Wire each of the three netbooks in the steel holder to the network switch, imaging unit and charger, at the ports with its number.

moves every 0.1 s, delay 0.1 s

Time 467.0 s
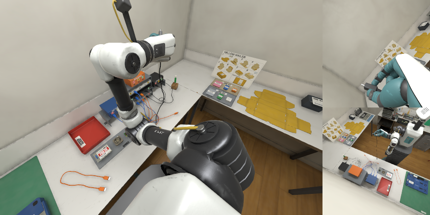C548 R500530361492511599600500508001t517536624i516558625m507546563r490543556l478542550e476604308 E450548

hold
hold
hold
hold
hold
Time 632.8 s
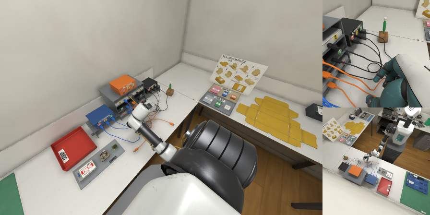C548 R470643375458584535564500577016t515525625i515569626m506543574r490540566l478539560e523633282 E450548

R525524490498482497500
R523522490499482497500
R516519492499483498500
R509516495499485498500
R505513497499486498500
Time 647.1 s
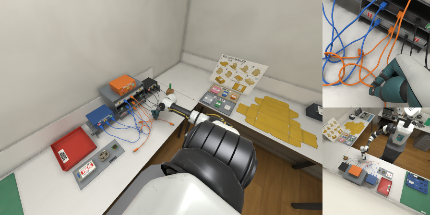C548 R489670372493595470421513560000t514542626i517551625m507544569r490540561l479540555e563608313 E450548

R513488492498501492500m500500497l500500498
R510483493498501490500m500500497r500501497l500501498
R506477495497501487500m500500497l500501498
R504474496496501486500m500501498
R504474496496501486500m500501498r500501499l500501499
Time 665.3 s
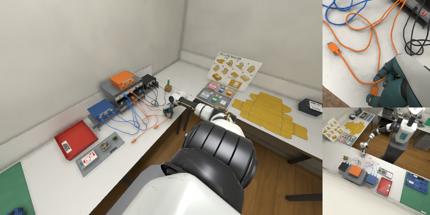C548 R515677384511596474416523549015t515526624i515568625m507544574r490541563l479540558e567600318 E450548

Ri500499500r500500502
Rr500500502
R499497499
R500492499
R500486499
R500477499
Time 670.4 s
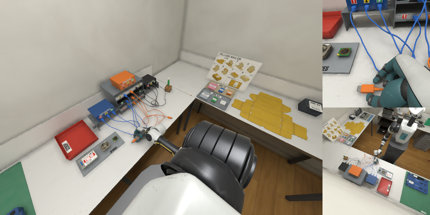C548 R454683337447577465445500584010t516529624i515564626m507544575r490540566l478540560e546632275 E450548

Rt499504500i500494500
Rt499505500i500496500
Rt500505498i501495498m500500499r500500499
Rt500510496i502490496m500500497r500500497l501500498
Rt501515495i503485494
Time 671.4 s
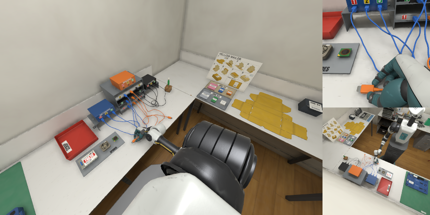C548 R454682337447578465445500584006t515531624i516560626m507544570r490540561l479540556e546631275 E450548

Rm500500497r500501498l500501498
R499498499t501507498i501493498m500500497l500501498
R499493500500502500500t501508498i501493498r500501498
R499487501500505500500m500500498r500501498l500501498
R499478502499509500500
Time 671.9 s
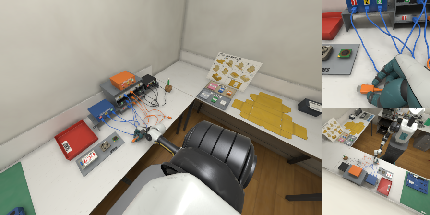C548 R454681337447578466446500584006t516531624i516560626m507544565r490541558l478541553e546632275 E450548

R499472504499512500500m500501498r500501499
R501469508499514500500
R502470512499515500500
R503472515499515499500
R503473517500514499500t501510498i502490497r499501499l500500499
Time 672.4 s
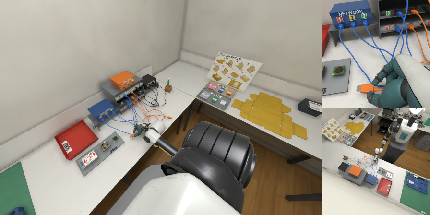C548 R454667342440577478467502594006t516532624i516560626m507545563r490542557l478542552e546632271 E450548

R503474518500514500500t500508498i501492497
R503476520500514500500
R503477521500515499500
R502478523501514499500
R501479523501514500500t500509497
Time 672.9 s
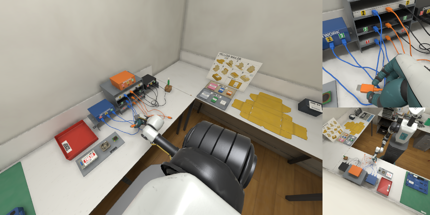C548 R456656352437577491489503599006t516532624i516560625m507545563r489543556l478542551e544632273 E450548

R500480524501514500500t500508498i501493498
R499480525501515499500
R498480525501515499500
R496479525501514500500
R495479525501514500500
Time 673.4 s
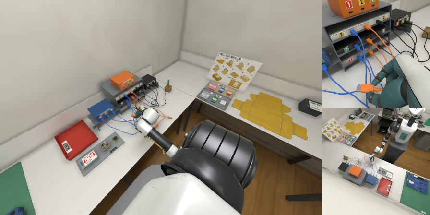C548 R457646365438578509515501599006t516532624i516560625m507545563r489543556l478542551e535633280 E450548

R494479525501514500500
R492479524500515500500
R490480523500515500500
R489481523500514500500
R489482523500514500500
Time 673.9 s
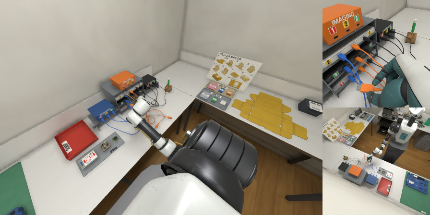C548 R454636379441577524539501592006t516532624i516560625m507545563r489543556l478542551e520632288 E450548

R488482522500514500500
R487484522500515500500
R486486522500515500500
R485488521500514500500
R485489521501514500500
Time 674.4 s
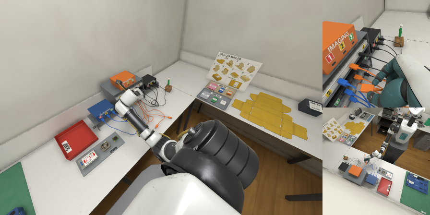C548 R448628393450577539563501577006t516532624i516560625m507545563r489543556l478542551e499624298 E450548

R484491522501514500500
R484494521500514500500
R486496517500512500500
R489497511500509500500
R492498507500506500500
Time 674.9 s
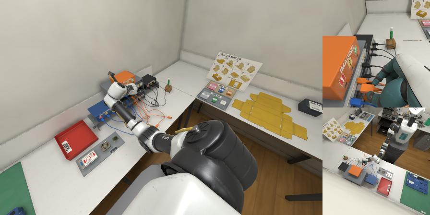C548 R441625403460577549578501562006t516532624i516560625m507545563r489543556l478542551e488615304 E450548

R495497504500504501500
hold
hold
R500498499
hold
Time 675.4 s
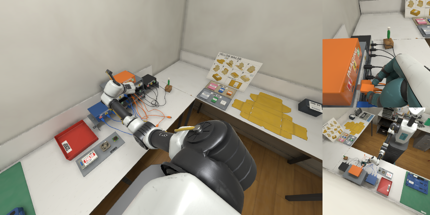C548 R439625406462577551582502557006t516532624i516560625m507545563r489543556l478542551e484611306 E450548

R500498499500500499500t501509497i501491497
R499497500499496496500t501510497
R497497501498493494500
R497497501498494495500
R498498500
R499498500
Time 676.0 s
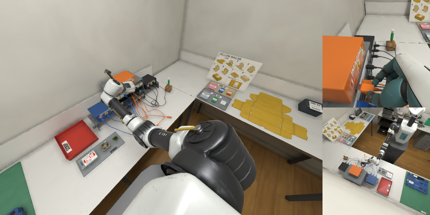C548 R438625406464581547578498562005t516532624i516560625m507545563r489543556l478542551e483610307 E450548

R498498500
R498497501
R497497501
R497498501500501500500
R497498500
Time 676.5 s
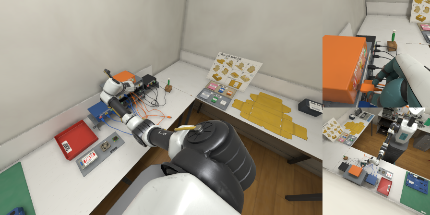C548 R437625407464581547578498562005t516532624i516560625m507545563r489543556l478542551e482608308 E450548

R498498500500501500500
Rt502512496i502488496
R499499500t502514496i502486495
Rt503516495i503484494
Rt503518494i503481493
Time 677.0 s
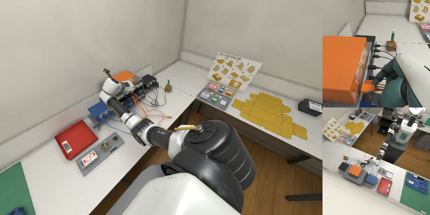C548 R436625408465581547579498562005t515533624i516560625m507545563r489543556l478542551e481608309 E450548

Rt503520493i504480492
Rt504526490i505474489
R498498500500502500500t505530487i506470486
R496498500500504500500t505530486i505469484
R495498501501504500500t506531485
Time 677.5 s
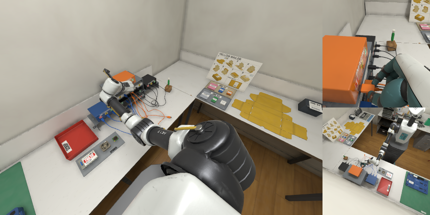C548 R436625408466581547580499560004t514533624i516559625m507545563r489543556l478542551e480607309 E450548

R496499501501504500500t506531486
R496498502500504501500
R495498502500504501500
hold
hold
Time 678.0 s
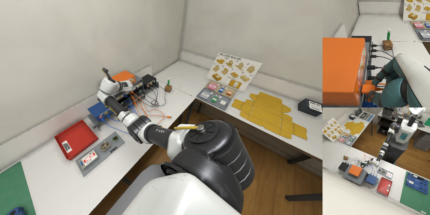C548 R435625409469581550584499555003t513534623i516559625m507545563r489543556l478542551e478604311 E450548

hold
R496499502t509530486
R495499502500501500500
R494499503
R494499502501501500500
hold
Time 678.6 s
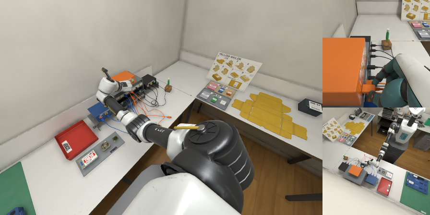C548 R434625409470581550585499553003t513535623i516560625m507545563r489543556l478542551e476602311 E450548

hold
R497498500500499501500t510528488i506469485
R500498499500497501500t510527489i506470486
R502499497500497500500t510526489i506471486
R502499496t509526489i505472487
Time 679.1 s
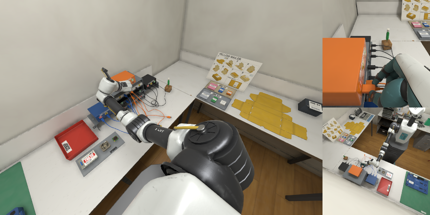C548 R434625409469581550584499554003t513535623i516560625m507545563r489543556l478542551e477603310 E450548

hold
R501498497t507525490i505473488
hold
hold
hold
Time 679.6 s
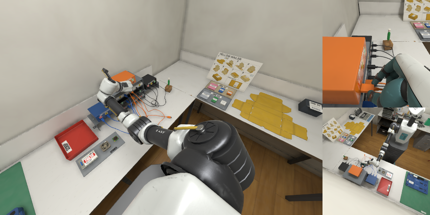C548 R435625408469581549583498556004t516534624i516560625m507545563r489543556l478542551e479605309 E450548

Ri504474488
R502498498
R502497498
R502497498t504520493i501479491
hold
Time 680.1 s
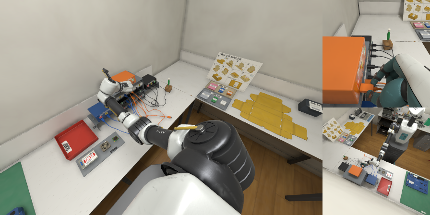C548 R435625408469581549583498556004t518533624i519559626m507545563r489543556l478542551e479605309 E450548

Rt504523491i502477489
Rt505526489i504476489
R501497498t503517495i502485495
R500497499t500503499i499498499
R499497500t500498500i499502500
Rt500496500i499504500
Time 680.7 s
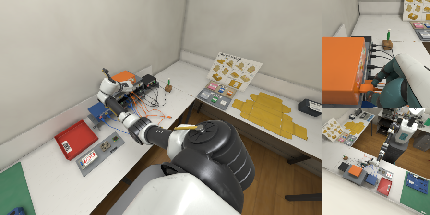C548 R435625408469581549583498555006t517532624i516559625m507545563r489543556l478542551e479605309 E450548

R500497498t500493500i499508500m500500502r500499501l500499501
R502494496t499492500i499508500m500501504r500500503
R503490493t499496500m500499505r500499504l501498505
R505484490t498499500m499498507r501497505l501499504
R509482489500498501500i500501500m499498506r500498506
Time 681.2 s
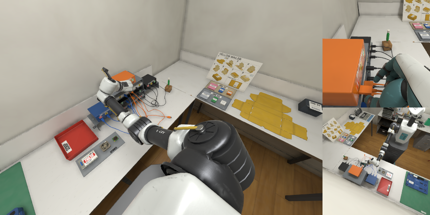C548 R436623407469581550583498555019t516523624i515569625m507545567r490542559l478540553e479606309 E450548

R515483492499493502500m500500505r500499505l501499503
R520489497498488502500m500500502l501499503
R523496502499484502500m500500502r500500502
R524504504499482502500l500500502
R523508503500481501500
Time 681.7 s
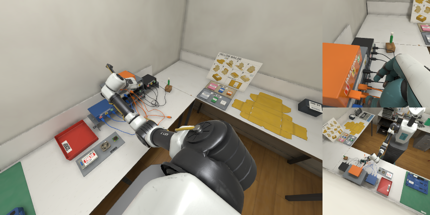C548 R443618405459581543574502567018t515524624i515570625m506543573r490540566l479539558e488612309 E450548

R521509502500480500500
R520511499500480500500
R520512498500480500500
R519515496500480499500
R518517496500480499500
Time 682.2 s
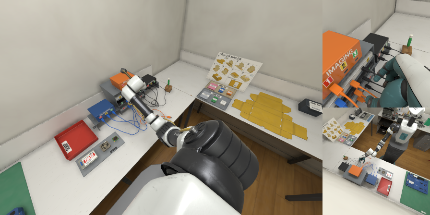C548 R453624405447581526547503588018t515524624i515570625m506543574r490540566l478539559e511620312 E450548

R519521495499480499500
R520523494498481499500
R522526493497481500500
R522528492497480501500
R523529491497480502500
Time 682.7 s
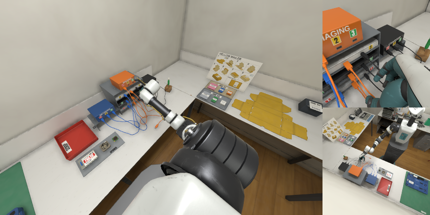C548 R463636402443582504514504599018t515524624i515570625m506543574r490540566l478539559e536618315 E450548

R524529489497480502500
R526528487497481503500
R527527484499481504500
R529526481500481504500
R532526477501481504500
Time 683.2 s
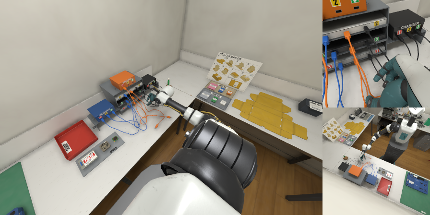C548 R475651396442579481479508597018t515524624i515570625m506543574r490540566l478539559e559608316 E450548

R533525473502482503500
R534524470503482502500
R534524466503483502500
R532523466502485501500
R525520470502488501500
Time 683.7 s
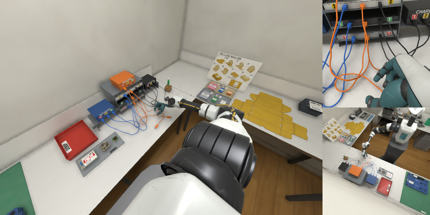C548 R493665382447578466449502586018t515524624i515570625m506543574r490540566l478539559e574594317 E450548

R516516478501491501500
R508514485500494501500
R502511491500497500500
R499505496
R499501498
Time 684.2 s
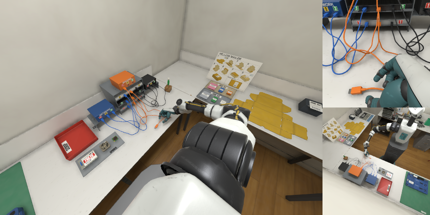C548 R501674372450578461438500578018t515524624i515570625m506543574r490540566l478539559e577593316 E450548

hold
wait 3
R497499499
R496499500
hold
hold
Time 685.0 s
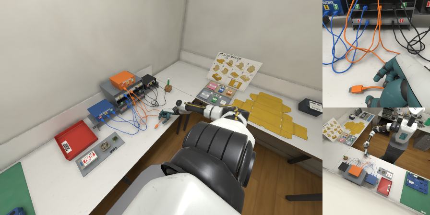C548 R500674371451578461438500578018t515524624i515570625m506543574r490540566l478539559e576594315 E450548

hold
R494503495502500497500
R488507491505500494500
R484509489506501492500
R485509490506501493500
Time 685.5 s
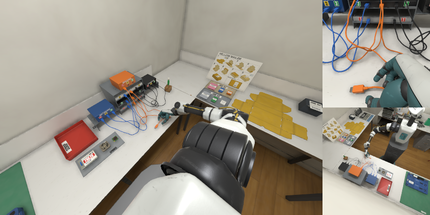C548 R498676370454581463438500578018t515524624i515570625m506543574r490540566l478539559e576596313 E450548

R488509492504501495500
R491510495
R494508497
R497506498
R499503499
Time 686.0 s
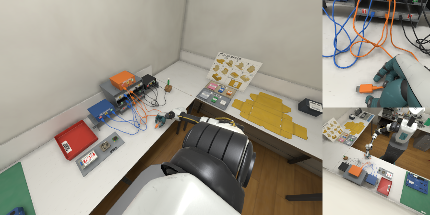C548 R494682367459586468439500579018t515524624i515570625m506543574r490540566l478539559e573606306 E450548

R499500499
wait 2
R498498499t500501500i500499500
Rt501505499i501494499m500500499r500500499l501501499
R497498499t500505500i500495500m500501500r500501500l501500500
Rt500504500i500495500r500501500
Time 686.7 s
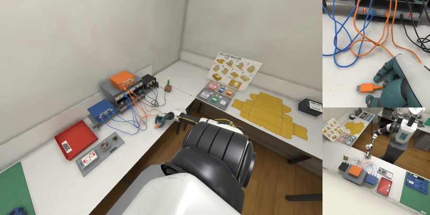C548 R493683367459586468439500579016t515525624i515569625m506543574r490540566l479539559e572607306 E450548

Rt500503500i500497500m500500501r500500501l500500501
Rt500503500i500495500
Rt500503500i500495500
Rt499503500i500495500
Rt499500500i500499500
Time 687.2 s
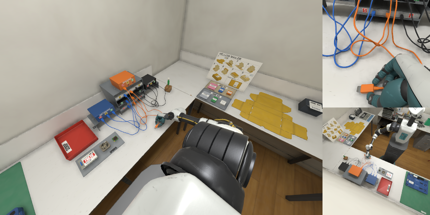C548 R493683367459586468439500579007t515530624i515562626m506543574r490540567l479539560e572607306 E450548

Rt500506498i501494498m500500499r500500498l500500499
Rt501511497i502489496m500500497r500500497l501500497
Rt501514496i502487495r500500497
R499495499t502513496m500500497r500500497l501501497
R499492499t502514496i502488496m500500497r500500497
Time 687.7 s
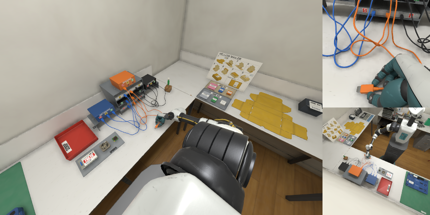C548 R493683367459586468439500579005t515531624i516559625m506544572r490540564l479539557e572607306 E450548

Rm500500497r500500497l500500498
Rt501514496m500500497r500500497l500500498
hold
Ri502487496m500500497r500501497l500501498
R499498500t501515495i502485495m500500497l500501498
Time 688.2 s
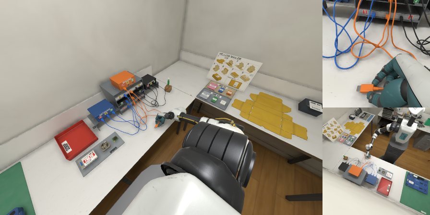C548 R493681367459586468439500579004t516532624i516559625m507544568r490540560l479540554e573606306 E450548

R496495500500502500500t501517495i503483494m500500497r500501498l500501498
R493490501499505501500t501518494i503482493m500500497r500501498
R488484503498509501500m500501498l500501499
R484479505497512501500t502518494r499501499
R482476506497513501500r499501499
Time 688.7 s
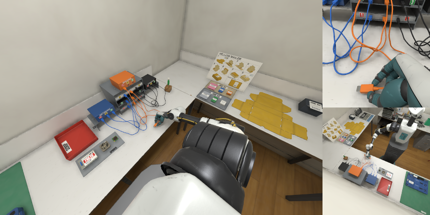C548 R491678368457585470444501583004t515532624i516559625m507544563r490542557l478541551e574606305 E450548

R483475508497514502500
R484475510497514502500
R486475510498515502500
R487476510498515502500
R487476511498514502500
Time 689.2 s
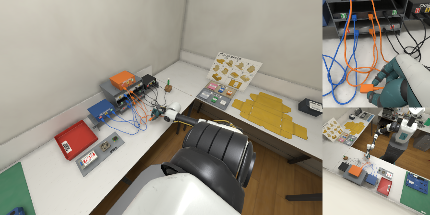C548 R483666373448582477466504594005t516532624i516559625m507545563r490542556l478542551e572608304 E450548

R487476512498514502500
R487476512498514501500
R488477513498514502500
R488477513499514502500
R489478513500514502500
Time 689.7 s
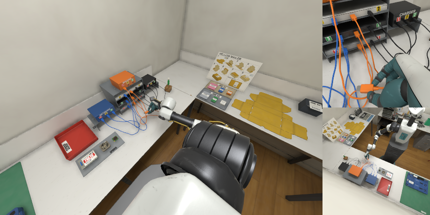C548 R476653381440579489492507599005t516532624i516559625m507545563r490542556l478542551e566612305 E450548

R488478514500515502500
R488478514500515502500
R487479514500514502500
R486479513500514502500
R486480513500514502500
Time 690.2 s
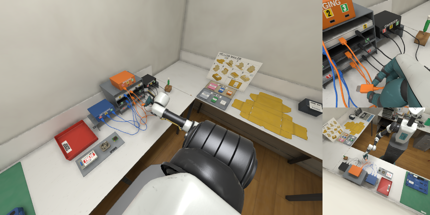C548 R471643388437577504515508599005t516532624i516559625m507545563r490542556l478542551e556618306 E450548

R486481513500514501500
R485482513500514501500
R484482513500515502500
R484483513500515502500
R484484513500514502500
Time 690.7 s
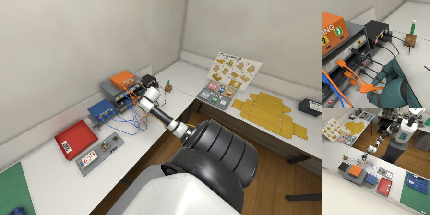C548 R464634396437575519539509592005t516532624i516559625m507545563r490542556l478542551e536624306 E450548

R484486513500514501500
R484487514500515501500
R484489514499515501500
R483490514499514501500
R483492515500514501500
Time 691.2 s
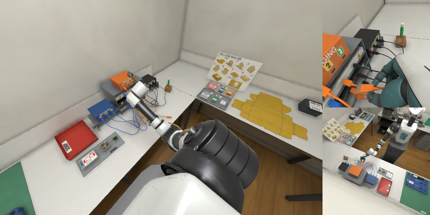C548 R456628404442574534561511579005t516532624i516559625m507545563r490542556l478542551e514622308 E450548

R483494515500514501500
R483496514500514501500
R485497512500512500500
R489499508500509500500
R493499505500507500500
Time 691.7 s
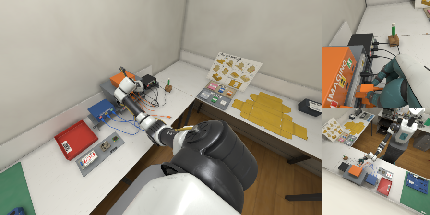C548 R448626413452574547578513561005t516532624i516559625m507545563r490542556l478542551e494613312 E450548

R495498502500505501500
hold
R500498499
hold
hold
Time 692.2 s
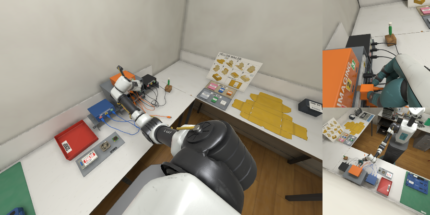C548 R446626414454574550582514556005t516532624i516559625m507545563r490542556l478542551e491612313 E450548

R500498499
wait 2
R499497499502499499500t502520493i503480492r500501500
R498497500503498498500t503522492i504479491
hold
R498498500
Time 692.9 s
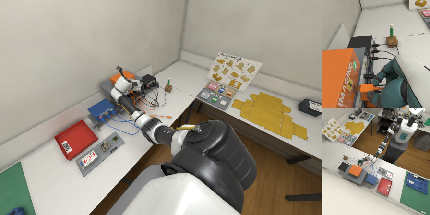C548 R445626415454573551581511558004t516533624i517559625m507545563r490543556l478542551e491612312 E450548

R498497500501500500500t502522492
R498497500i502478491
R498498500
R497498501
R497498501500501500500
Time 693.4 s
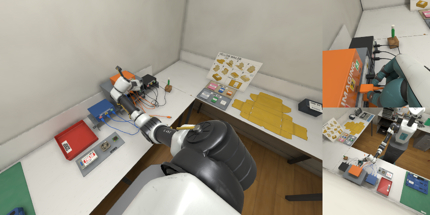C548 R444626416454573551581510558004t516533624i517559625m507545563r490543556l478542551e490611313 E450548

R496497501
R497498500500501500500
hold
Rt505522492
hold
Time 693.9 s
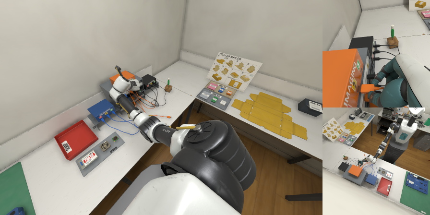C548 R444626416455573551582510557004t514533624i516559626m507545563r490543556l478542551e489610313 E450548

hold
hold
hold
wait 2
R497498501500502500500t506525490i504475489
R496498501500503500500t507531486i506470485
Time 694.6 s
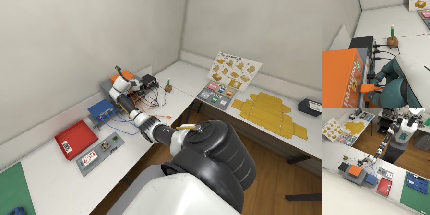C548 R444626416455573551582510557004t515533624i516559626m507545563r490543556l478542551e489610313 E450548

R495498501501503500500i506469484
R495498502501503501500t507531486
R494498503500503501500
R494498504500503501500
hold
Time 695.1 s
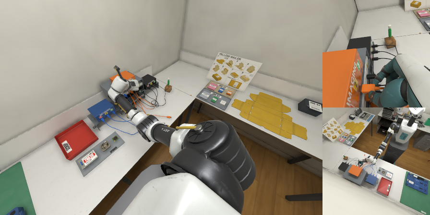C548 R442626417458573554585510552003t513534623i516560625m507545563r490543556l478542551e486608314 E450548

R495498503501501500500
Rt511530486
hold
R496499502
hold
